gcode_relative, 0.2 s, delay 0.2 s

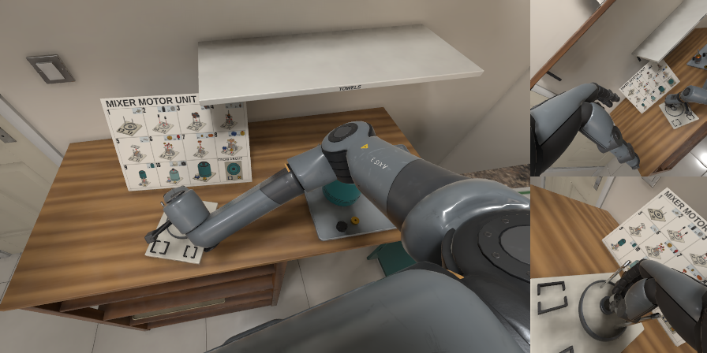R 510 93 957, 6 1 -100, 97 24 6, 11, tips 18 33 123, 25 61 125, 6 61 124, -14 42 57. L 390 329 1487, 0 1 -100, -94 35 0, 96, tips 17 13 122, 29 -106 123, 6 -107 125, -18 -107 121. Base. Head -20 54. Camera 119 -24 1588, 56 -20 -80, -34 -94 0

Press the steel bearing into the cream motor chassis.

T1 G91 G1 X-0.9 Y0.7 Z-4.3 A0.3 B0.2 C0.0 S0.4
